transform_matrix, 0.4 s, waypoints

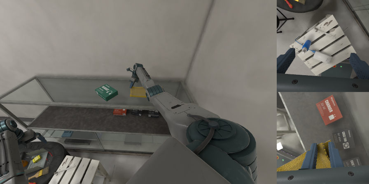R 765 -544 1048, 21 25 -95, 43 -89 -14, 22. L 724 240 991, 0 0 -100, 0 -100 0, 110. Camera 120 -58 1617, 58 -52 -62, -67 -75 0
right matrix: 0.878 0.431 0.209 0.765 0.378 -0.892 0.248 -0.544 0.293 -0.139 -0.946 1.048; gripper: 0.022
left matrix: 1.000 0.000 -0.001 0.724 0.000 -1.000 0.002 0.240 -0.001 -0.002 -1.000 0.991; gripper: 0.110

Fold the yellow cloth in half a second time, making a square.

right matrix: 0.878 0.430 0.208 0.764 0.378 -0.892 0.249 -0.545 0.292 -0.140 -0.946 1.066
left matrix: 1.000 0.000 -0.001 0.725 0.000 -1.000 0.002 0.239 -0.001 -0.002 -1.000 0.990
